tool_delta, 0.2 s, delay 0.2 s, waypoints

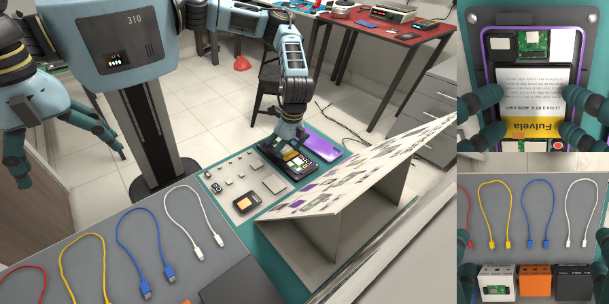R -257 250 247, 0 100 0, 83 0 56, 112, tips 19 -66 131, 19 66 131, -19 66 131, -19 -66 131. L 164 516 505, 0 100 0, 84 0 55, 45, tips 19 31 114, 19 -31 115, -19 -31 115, -19 31 115. Base. Camera 1297, -2 71 70, 100 3 0

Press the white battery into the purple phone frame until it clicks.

R498501501500500500500 L500500504500501500485t500493498i500510497m500511496r500489496 B500500500
